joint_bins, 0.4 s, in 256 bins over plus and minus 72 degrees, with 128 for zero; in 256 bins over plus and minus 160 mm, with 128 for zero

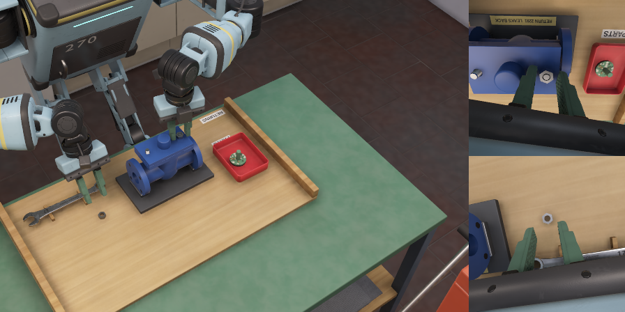R joints 113 53 -88 118 -114 80 64, 529 -231 80, 39 2 -92, 4 -100 0, 30. L joints 124 10 -83 79 -86 99 -122, 530 8 163, 0 1 -100, 20 98 1, 27. Torso joints 395. Base. Camera 1468 -558 1341, -52 41 -75, 57 82 5

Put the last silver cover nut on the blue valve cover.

128 128 128 128 128 128 128 70 129 128 127 129 129 127 211 63 128 128 128 128
